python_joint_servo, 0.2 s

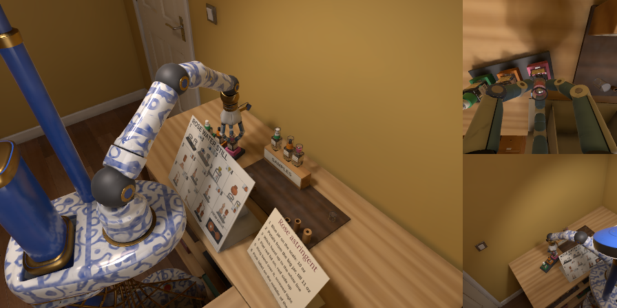R joints -43 54 -3 72 3 54 140, 497 379 107, 0 0 -100, -19 -98 0, 23, tips 0 -21 146, 17 10 147, -16 9 146. Torso joints 571. Base. Camera 217 -645 978, 19 71 -68, 96 -29 -4
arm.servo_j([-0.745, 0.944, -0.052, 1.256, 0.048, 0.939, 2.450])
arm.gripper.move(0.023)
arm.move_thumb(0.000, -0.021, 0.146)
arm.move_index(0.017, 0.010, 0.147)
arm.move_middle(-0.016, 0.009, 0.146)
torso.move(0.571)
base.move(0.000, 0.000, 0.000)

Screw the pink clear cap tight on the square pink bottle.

arm.servo_j([-0.746, 0.939, -0.053, 1.257, 0.049, 0.943, 2.450])
arm.gripper.move(0.008)
arm.move_thumb(0.000, -0.018, 0.145)
arm.move_index(0.013, 0.008, 0.145)
arm.move_middle(-0.013, 0.008, 0.145)
